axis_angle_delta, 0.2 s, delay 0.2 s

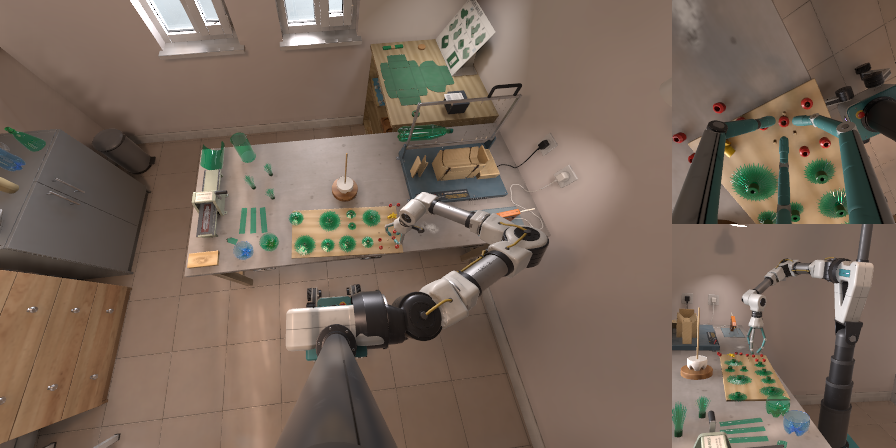R 397 -335 45, 0 0 -100, -53 85 0, 30, tips 0 -22 200, 19 11 200, -19 11 200. Base. Camera 42 -14 1154, 37 -2 -93, -7 -100 -1

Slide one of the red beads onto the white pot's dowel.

position: 0.0 0.0 -0.9; gripper: 3.0; thumb: 0.0 0.0 0.0; index: 0.0 0.0 0.0; middle: 0.0 0.0 0.0
base: 0.0 0.0 0.0
